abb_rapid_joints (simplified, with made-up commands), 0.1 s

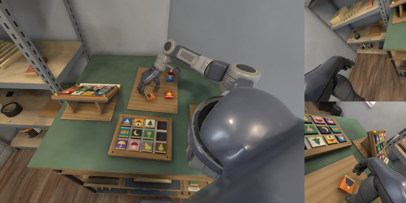R joints 71 78 -89 63 116 -78 -82, 485 -403 60, 0 1 -100, 36 93 0, 56, tips 15 11 124, 24 82 125, 6 83 125, -10 40 66, -21 39 60. L joints 88 63 -54 126 69 -99 20, 373 340 205, 0 0 -100, -100 0 0, 96, tips 15 12 123, 21 -106 124, 4 -106 125, -13 -107 122, -28 -104 102. Torso joints 582. Base. Head -43 49. Camera 90 -54 590, 48 -45 -76, -68 -73 0
T_ROB_R: MoveAbsJ [71.0,77.7,-88.9,62.8,115.6,-78.1,-82.1], v10, fine, tool0;
T_ROB_R: g_MoveTo 56.5;
T_ROB_R: Set_thumb [15.3,10.8,124.3];
T_ROB_R: Set_index [23.8,81.8,125.2];
T_ROB_R: Set_middle [6.4,82.7,125.5];
T_ROB_R: Set_ring [-10.0,40.2,66.0];
T_ROB_R: Set_little [-21.5,38.9,59.6];
T_ROB_L: MoveAbsJ [87.8,62.8,-54.5,125.8,68.6,-99.1,19.5], v10, fine, tool0;
T_ROB_L: g_MoveTo 96.0;
T_ROB_L: Set_thumb [15.1,12.0,123.1];
T_ROB_L: Set_index [21.1,-105.7,124.2];
T_ROB_L: Set_middle [4.0,-106.2,125.3];
T_ROB_L: Set_ring [-12.5,-106.9,121.5];
T_ROB_L: Set_little [-28.1,-104.4,102.2];
Set_torso [582.1];
Set_base [0.0,0.0,0.0];
Set_head [-42.8,49.0];

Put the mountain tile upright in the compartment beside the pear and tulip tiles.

T_ROB_R: MoveAbsJ [70.7,77.6,-90.3,62.3,115.9,-77.1,-82.7], v100, fine, tool0;
T_ROB_R: g_MoveTo 57.0;
T_ROB_R: Set_thumb [15.3,10.9,124.3];
T_ROB_R: Set_index [23.8,81.9,125.2];
T_ROB_R: Set_ring [-10.0,40.2,66.1];
T_ROB_R: Set_little [-20.8,39.0,59.1];
T_ROB_L: MoveAbsJ [87.8,62.8,-54.4,125.8,68.7,-99.2,19.6], v10, fine, tool0;
Set_base [0.1,0.1,0.0];
Set_head [-42.7,49.0];
